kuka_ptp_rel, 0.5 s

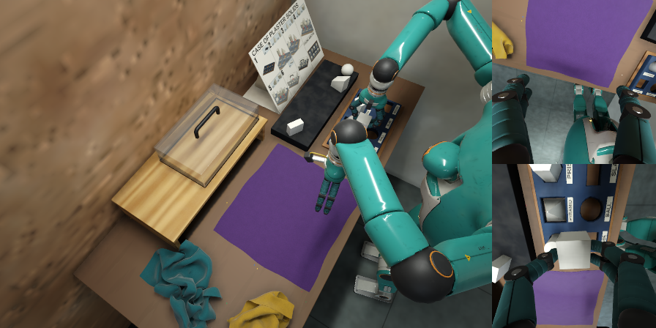R joints 101 76 -91 126 -84 73 79, 370 -214 152, 1 1 -100, -99 16 0, 41, tips 0 -29 145, 12 29 146, -12 29 147. L joints 120 67 -91 105 -65 86 -29, 431 171 296, 0 0 -100, 1 -100 0, 126, tips 0 75 145, 12 -74 147, -12 -74 147. Torso joints 477. Base. Camera 469 633 1121, 21 -47 -86, -93 -36 -4

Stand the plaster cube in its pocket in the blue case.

R: PTP_REL {A1 -2.91, A2 -5.77, A3 -3.41, A4 6.10, A5 -8.75, A6 -4.34, A7 14.53}
R: GRIP(25.7)
L: PTP_REL {A1 0.28, A2 0.15, A3 0.11, A4 0.15, A5 0.04, A6 0.13, A7 0.13}
SET_torso({t1 -0.8})
